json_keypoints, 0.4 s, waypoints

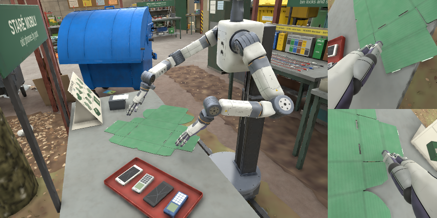R 636 10 855, -19 -8 -98, 91 36 -21, 30, tips 55 104 74, 27 144 97, 4 153 102, -17 144 98, -39 120 89. L 355 428 858, -21 6 -98, -93 29 21, 30, tips 56 -104 74, 27 -144 97, 4 -153 102, -17 -145 97, -39 -118 91. Base. Camera 543 1304 1499, -3 -89 -45, -100 6 -6
{"right": {"points": [659.4, 20.0, 972.0, 613.8, 1.5, 859.8, 658.7, 19.5, 849.5], "thumb": [55.3, 103.9, 74.4], "index": [27.0, 143.7, 96.9], "middle": [4.0, 153.0, 101.9], "ring": [-17.3, 144.5, 98.0], "little": [-39.4, 120.1, 88.8]}, "left": {"points": [379.4, 420.5, 975.3, 331.5, 435.0, 863.4, 377.9, 420.7, 852.7], "thumb": [55.7, -103.9, 73.9], "index": [26.9, -143.7, 96.9], "middle": [4.5, -153.5, 101.8], "ring": [-17.5, -145.2, 97.3], "little": [-38.7, -118.3, 90.7]}, "base": [0.0, 0.0, 0.000]}

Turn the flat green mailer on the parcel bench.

{"right": {"points": [659.1, 19.6, 970.8, 613.5, 1.3, 858.6, 658.3, 19.2, 848.3], "thumb": [55.5, 103.3, 74.8], "index": [26.9, 143.0, 96.3], "ring": [-17.2, 144.5, 97.9], "little": [-40.0, 122.4, 85.6]}, "left": {"points": [380.4, 419.8, 972.0, 333.5, 434.4, 859.7, 379.7, 420.3, 849.4], "index": [26.9, -143.0, 96.3], "middle": [4.0, -152.9, 102.0], "ring": [-17.2, -144.7, 98.0], "little": [-39.9, -123.1, 85.0]}, "base": [0.0, 0.1, 0.000]}
